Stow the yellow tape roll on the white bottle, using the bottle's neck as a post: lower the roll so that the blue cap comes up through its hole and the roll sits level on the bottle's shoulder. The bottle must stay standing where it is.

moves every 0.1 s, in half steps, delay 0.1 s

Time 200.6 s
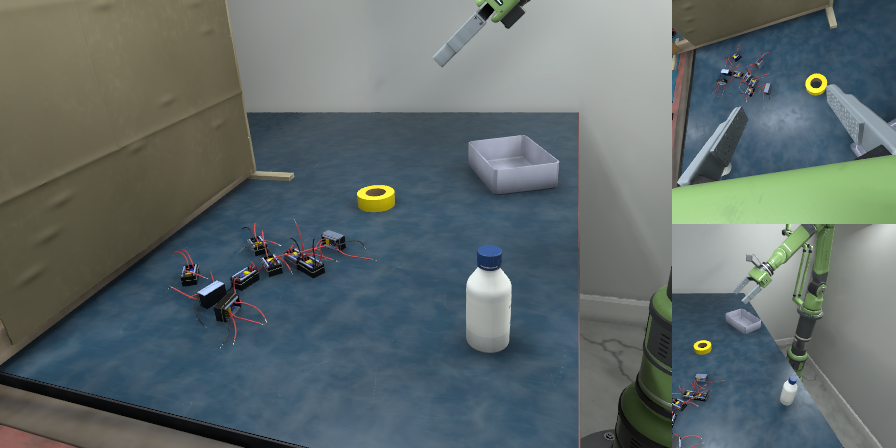C526 R539544485429568517528505596104

hold
R492512510499500497500
R480532522499502493500
R468558536496502488500
R461580547494502482500
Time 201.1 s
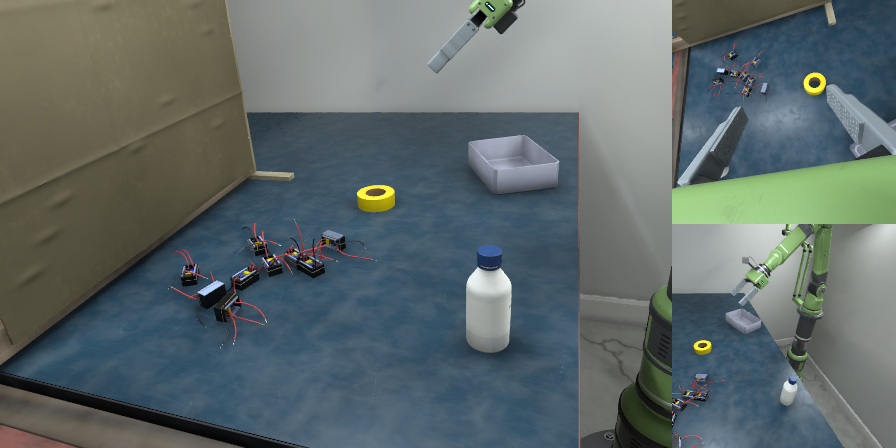C526 R537548488432571517529505596104

R458592554495502481500
R461598553495502481500
R462598549494502482500
R463598548496502483500
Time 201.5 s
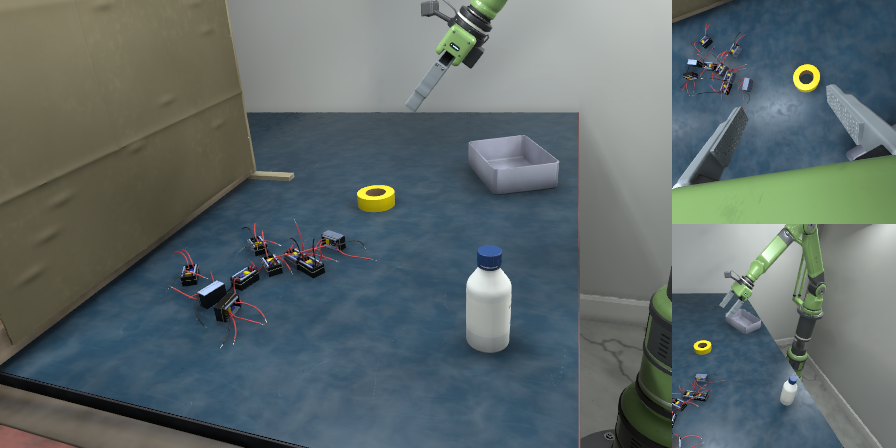C526 R528567498442580515531505595104

R463600548498500484500
R465600544498500484500
R464602541499500487500
R463602537500498489500
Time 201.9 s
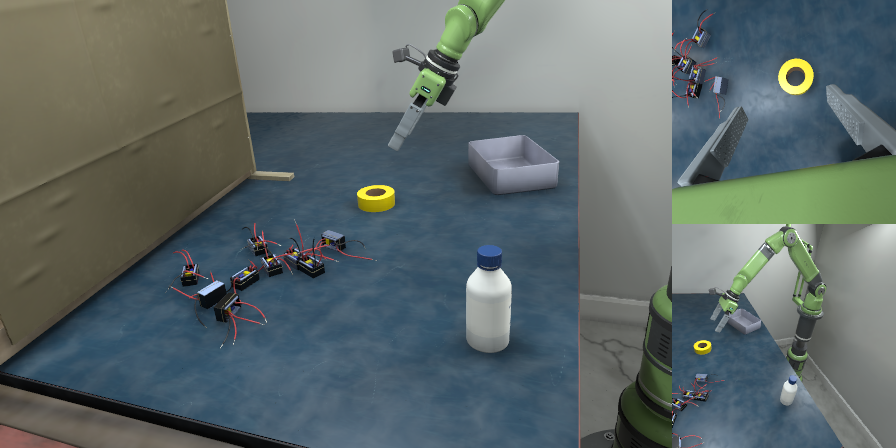C526 R521587508452587513532504595104

R465596533500496489500
R467586528501496492500
R473568519502498494500
R478550511
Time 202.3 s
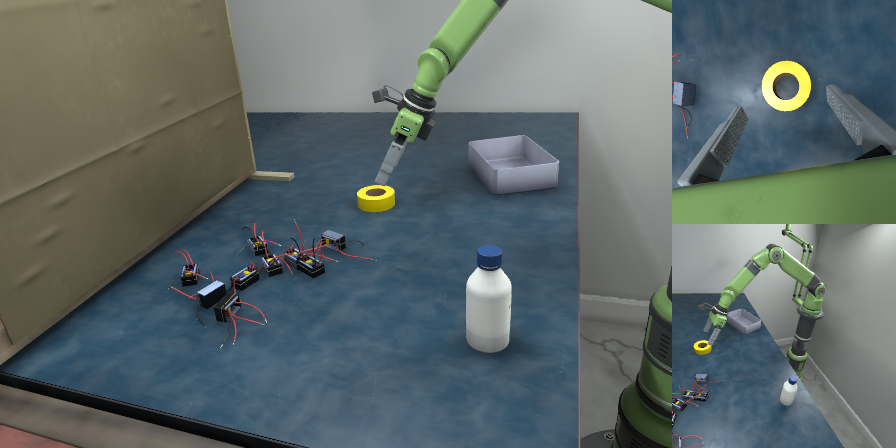C526 R514607514457590512529501596104

R487530505501498498500
R495512502
hold
hold
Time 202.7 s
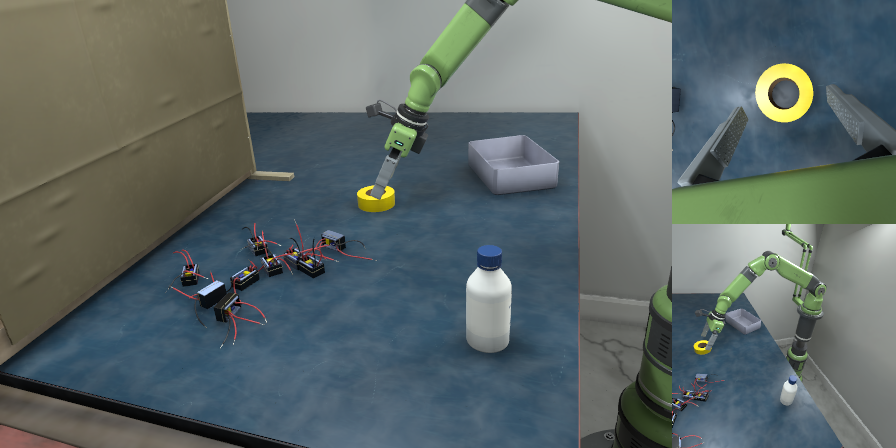C526 R512612515459590512529500596104

R493512501
R485526505502502501500
R483534504
R485532505
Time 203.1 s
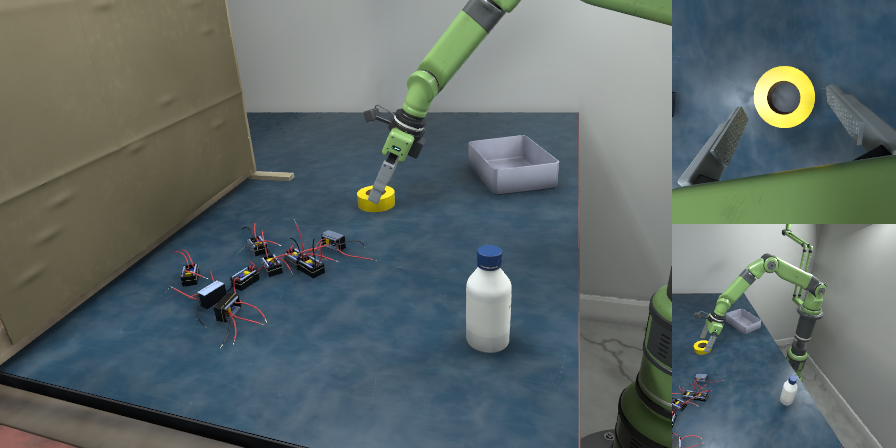C526 R510615516458590513529500596104

R488526504
R492518503
R495508502
hold
